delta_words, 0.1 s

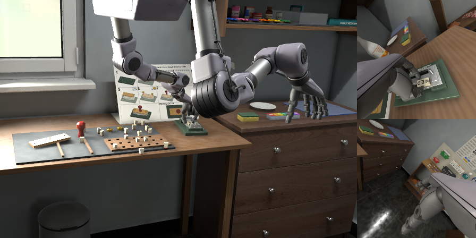R 400 341 1218, 0 100 0, 78 0 62, 96, tips 15 -12 123, 26 105 124, 5 106 125, -16 106 122, -40 102 103. L 82 562 1842, 0 100 0, -86 0 -52, 12, tips 15 -28 124, 22 -65 125, 5 -43 68, -12 -41 60, -27 -39 56. Base. Camera 1413, 2 29 96, 100 -6 0

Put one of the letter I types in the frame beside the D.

L left 1 up 4 open 1t500500500i500500500m500500504r500501505l500501503
